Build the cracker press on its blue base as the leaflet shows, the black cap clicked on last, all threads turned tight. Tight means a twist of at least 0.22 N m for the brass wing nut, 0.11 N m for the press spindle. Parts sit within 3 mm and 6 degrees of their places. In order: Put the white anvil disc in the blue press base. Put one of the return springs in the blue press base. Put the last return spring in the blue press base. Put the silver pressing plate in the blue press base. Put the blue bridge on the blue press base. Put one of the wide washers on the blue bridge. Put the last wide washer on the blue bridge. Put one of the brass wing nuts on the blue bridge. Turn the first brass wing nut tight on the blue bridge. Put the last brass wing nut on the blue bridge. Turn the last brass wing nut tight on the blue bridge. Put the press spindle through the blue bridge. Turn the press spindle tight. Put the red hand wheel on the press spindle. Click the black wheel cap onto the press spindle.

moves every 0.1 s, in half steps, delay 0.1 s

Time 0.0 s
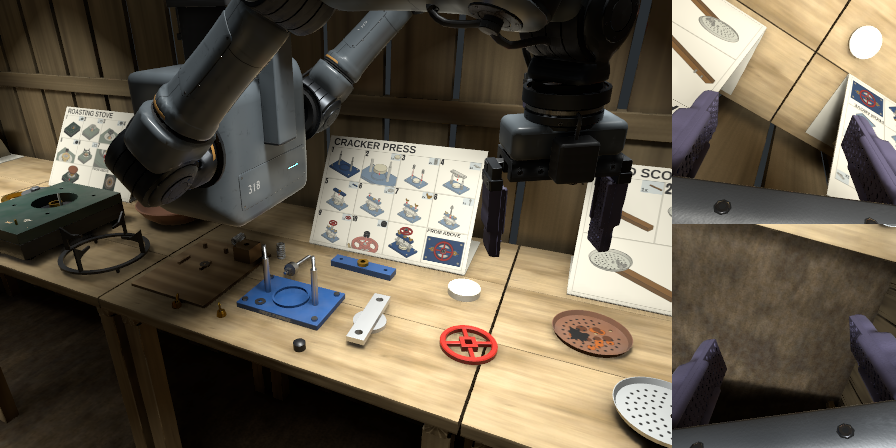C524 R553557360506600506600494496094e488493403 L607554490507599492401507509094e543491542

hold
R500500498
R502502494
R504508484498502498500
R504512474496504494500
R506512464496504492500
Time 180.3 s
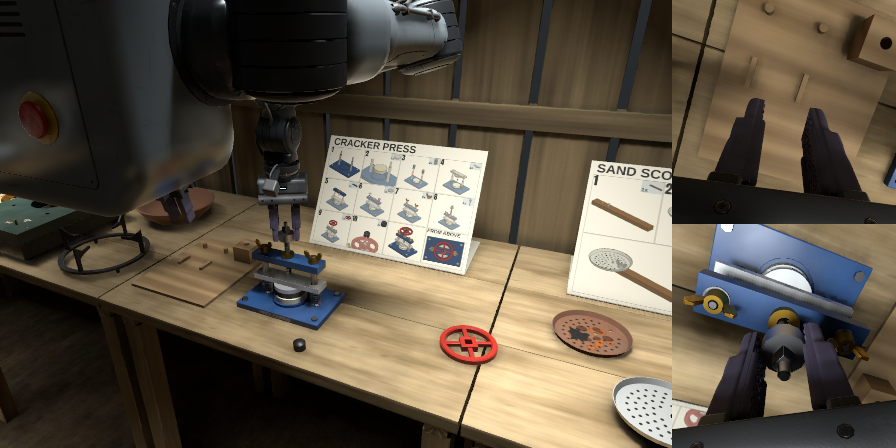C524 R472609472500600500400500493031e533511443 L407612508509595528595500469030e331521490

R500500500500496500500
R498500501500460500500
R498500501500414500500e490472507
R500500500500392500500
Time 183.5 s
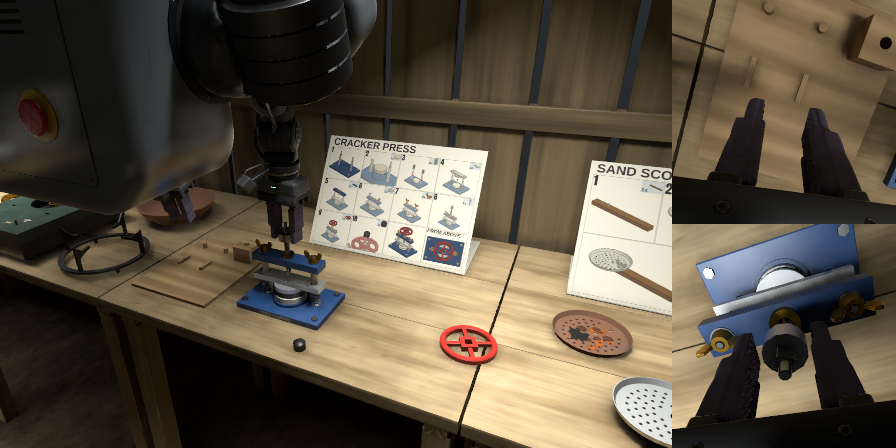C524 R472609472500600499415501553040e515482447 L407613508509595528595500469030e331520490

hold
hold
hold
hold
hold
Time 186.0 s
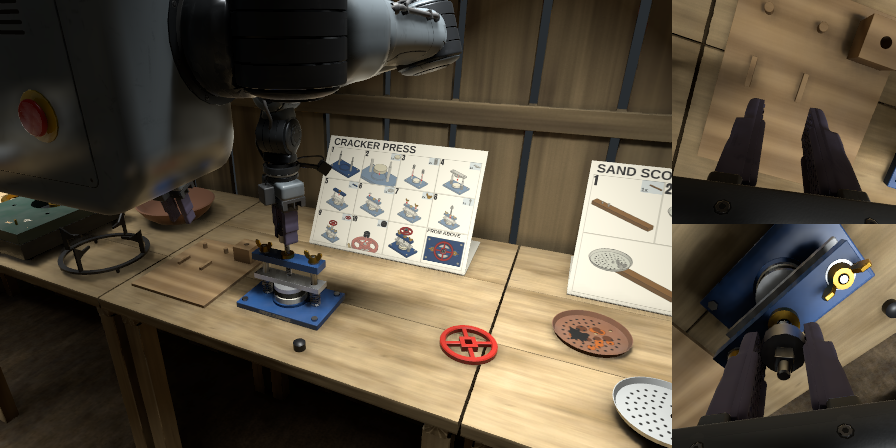C524 R472609472500600500544500410031e533512443 L407612508509595528595500469030e331521490

R500502500500612500500e500498500
R502502499500612500500e500500500
R502502499500612500500e502494499
R502502499500612500500e500502500
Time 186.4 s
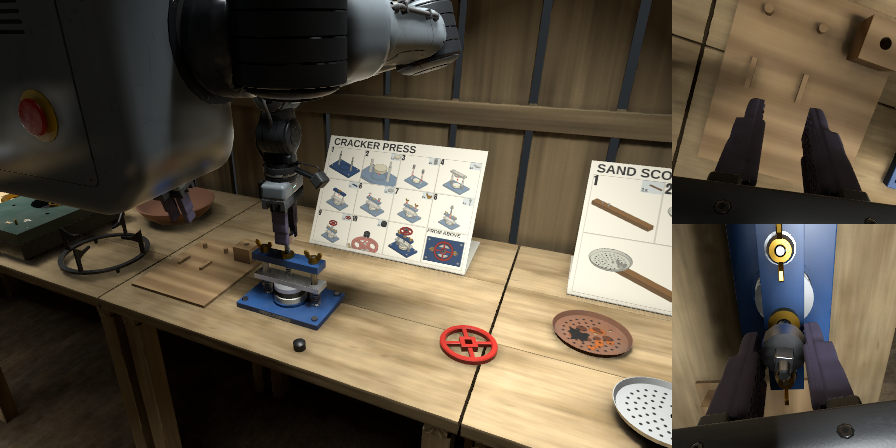C524 R472609472500600500459500409031e532511443 L407613508509595528595500469030e331520490

R502502499500614500500e500500500
R502502499500614500500e500500500
R502502499500610500500
R502500499500574500500
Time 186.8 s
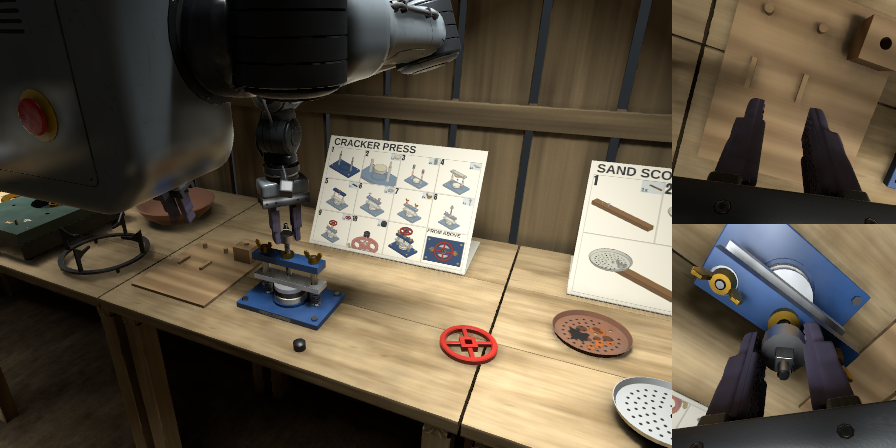C524 R472609472500600500404500472031e532511443 L407612508509595528595500469030e331520490

R502500499500528500500
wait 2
R502500499500498500510
R502500499500498500509
hold
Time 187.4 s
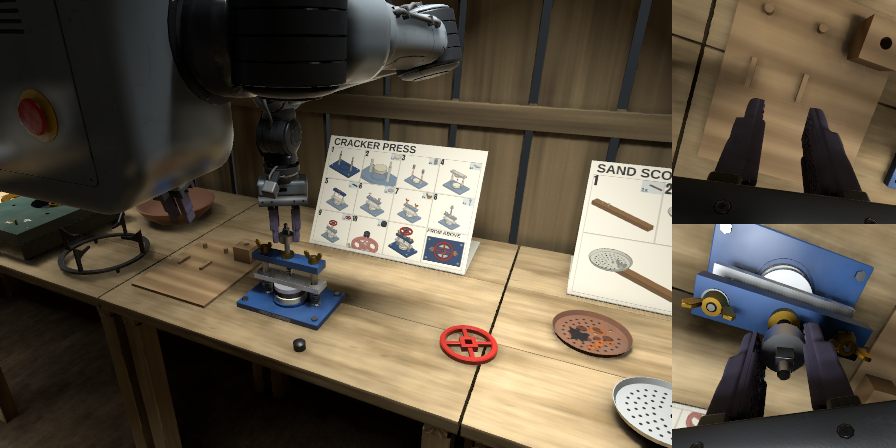C524 R472609472500600500400500494031e533514443 L407612508509595528595500469030e331520490

hold
hold
hold
R498500501500482500500
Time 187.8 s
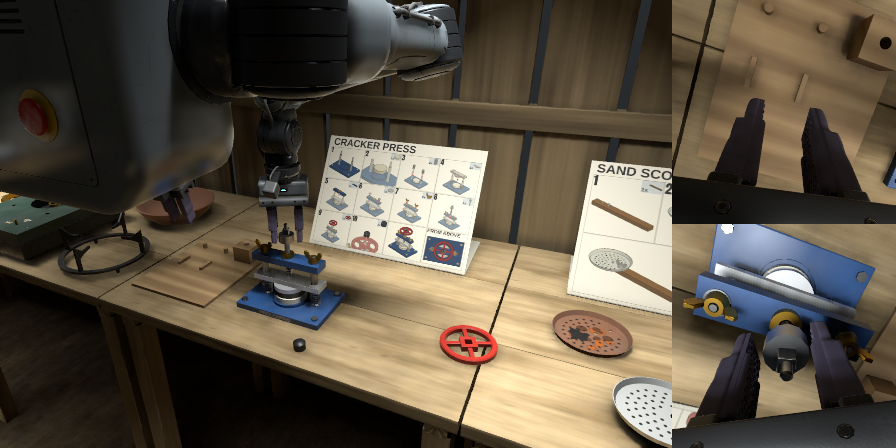C524 R472610472500600500400500494040e533514443 L407613508509595528595500469030e331520490

R498500501500438500500e495480504
R500500500500402500500
R500500500502390499500e492468506
R499500498500388500500
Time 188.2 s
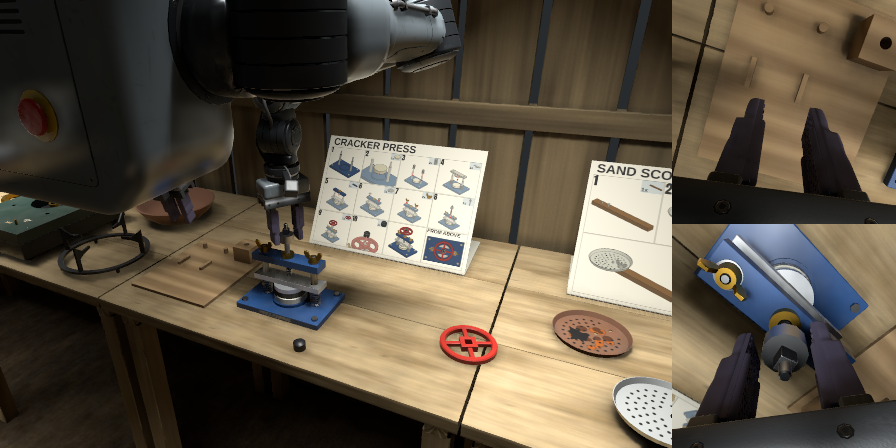C524 R472610472500600500417500444040e532510443 L407613508509595528595500469030e331520490

R500500500500386500500
R500500500500386500500e487468506
R500500500500388500500
R500498500500388500500e489466505
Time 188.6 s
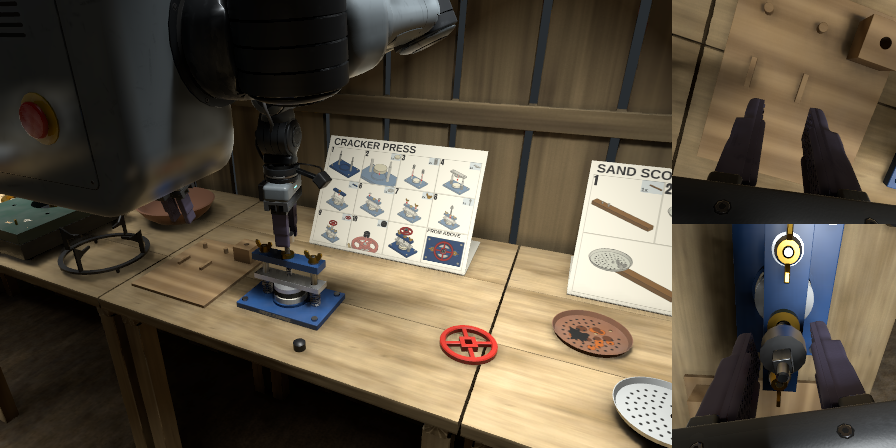C524 R472610472500600500490500400040e530504445 L407613508509595528595500469030e331521490

R500498500500388500500
R500500500500388500500e478464506
R499502498500388500500
R500498500500388500500
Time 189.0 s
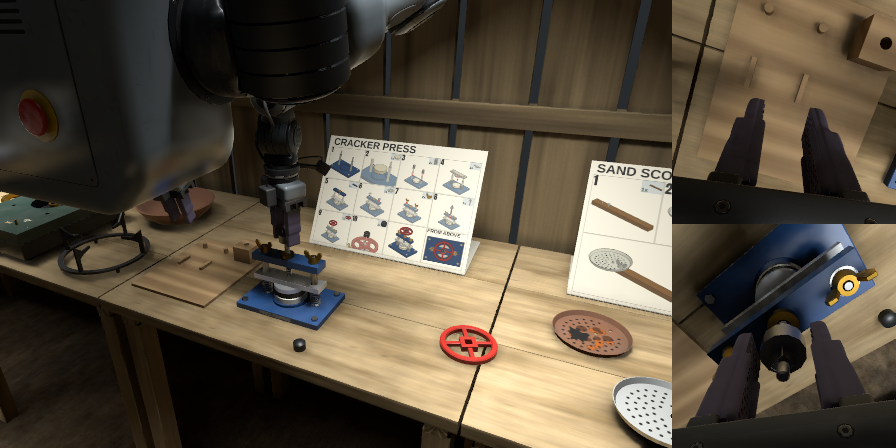C524 R472610472500600500570500428040e526496446 L407613508509595528595500469030e331521490

R501498502500388500500e476464505
R500500500500388500500
R500500500500388500500
R500500500500388500500e494490501
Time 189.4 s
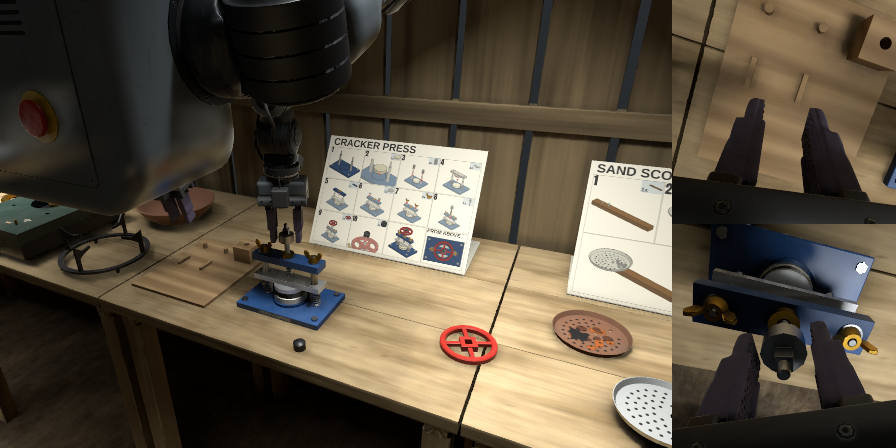C524 R472610472500600500600500507040e520489447 L407612508509595528595500469030e331521490

R500500500500388500500e504504500
R502500499500406500500
R500500500500450500500e502498499
R500500500500486500500
